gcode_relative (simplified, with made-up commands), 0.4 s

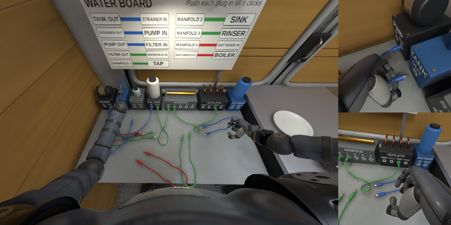R 360 -339 164, 18 46 -87, 93 -36 0, 14, tips 17 26 106, 17 67 107, 6 44 74, -10 40 66, -21 39 60. L 628 287 37, 41 -17 -89, -11 -98 14, 3, tips 17 -33 107, 18 -57 109, 7 -45 63, -10 -43 56, -22 -42 51. Base. Head -6 54. Camera 123 -7 703, 58 -6 -81, -10 -100 0

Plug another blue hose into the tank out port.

T2 G91 G1 X8.3 Y-0.3 Z-0.2 A0.1 B1.0 C0.0 S0.0
T2 M100 (thumb) -0.4 4.0 2.5
T2 M100 (index) -0.5 -2.5 2.0
